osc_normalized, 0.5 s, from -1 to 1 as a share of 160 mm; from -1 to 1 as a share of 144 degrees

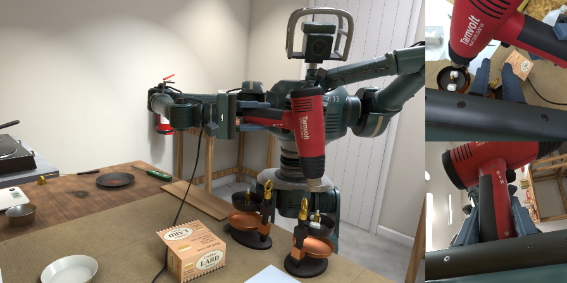R 419 -191 1264, -8 100 4, 1 4 -100, 44. L 395 -105 1239, 77 -38 -51, -37 -92 11, 19. Base. Camera 1201 -262 1394, -97 -7 -25, -8 100 5

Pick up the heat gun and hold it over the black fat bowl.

[-0.001, 0.005, 0.002, 0.004, 0.001, 0.000, 0.38, 0.202, -0.136, -0.077, 0.010, -0.081, -0.036, 0.65, 0.000, 0.000, 0.000]
